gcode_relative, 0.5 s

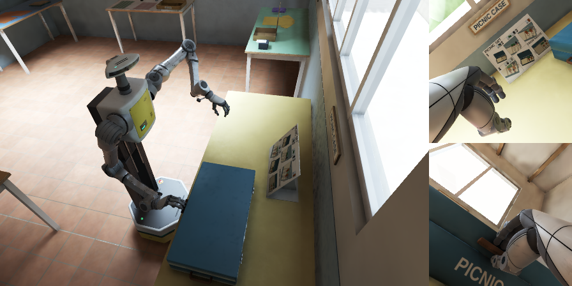R 438 -331 89, 95 0 -31, 31 0 95, 21, tips 16 32 134, 26 69 135, 7 70 136, -11 69 131. L 510 311 258, 16 -1 -99, -98 7 -16, 40, tips 14 -23 134, 25 -79 135, 6 -79 135, -12 -79 131. Base. Camera 857 -967 1326, -22 67 -71, 96 26 -5

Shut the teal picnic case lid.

T1 G91 G1 X-11.3 Y1.0 Z0.1 A0.4 B0.3 C0.5 S26.9
T2 G91 G1 X0.0 Y0.0 Z0.0 A0.0 B0.0 C0.0 S39.7
